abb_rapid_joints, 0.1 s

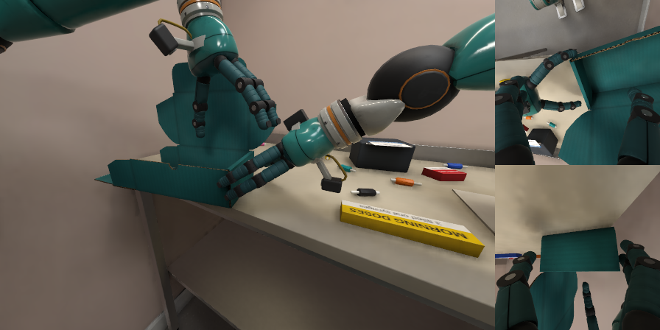R joints 104 43 -95 105 76 -14 -78, 465 135 48, 14 80 -58, -99 16 -1, 126, tips 0 -73 145, 12 71 147, -12 72 147. L joints 83 69 -44 116 -81 94 137, 441 171 132, 3 -21 -98, 32 93 -19, 126, tips 0 84 140, 12 -83 141, -12 -84 141. Torso joints 440. Base. Head 22 19. Camera 191 35 162, 88 35 -32, 37 -93 0
T_ROB_R: MoveAbsJ [103.8,43.2,-94.5,104.7,75.6,-14.5,-77.7], vmax, fine, tool0;
T_ROB_R: g_MoveTo 126.1;
T_ROB_R: Set_thumb [0.0,-72.8,145.4];
T_ROB_R: Set_index [11.5,71.4,146.8];
T_ROB_R: Set_middle [-11.5,71.5,146.8];
T_ROB_L: MoveAbsJ [83.4,68.7,-43.9,115.5,-81.4,93.9,137.3], vmax, fine, tool0;
T_ROB_L: g_MoveTo 126.1;
T_ROB_L: Set_thumb [0.0,84.0,139.9];
T_ROB_L: Set_index [11.5,-83.3,141.3];
T_ROB_L: Set_middle [-11.5,-83.7,141.4];
Set_torso [440.2];
Set_base [0.0,0.0,0.0];
Set_head [21.9,18.6];

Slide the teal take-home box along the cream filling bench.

T_ROB_R: MoveAbsJ [104.3,44.9,-94.5,106.4,75.8,-14.7,-77.6], vmax, fine, tool0;
T_ROB_R: g_MoveTo 104.2;
T_ROB_R: Set_thumb [0.0,-59.8,145.4];
T_ROB_R: Set_index [11.5,59.4,146.8];
T_ROB_R: Set_middle [-11.5,59.5,146.8];
T_ROB_L: MoveAbsJ [78.6,75.2,-40.0,117.7,-79.0,91.1,127.2], vmax, fine, tool0;
T_ROB_L: Set_thumb [0.0,83.4,139.6];
T_ROB_L: Set_index [11.5,-83.6,141.7];
T_ROB_L: Set_middle [-11.5,-83.1,141.7];
Set_base [-0.1,0.2,0.0];
Set_head [21.7,18.6];
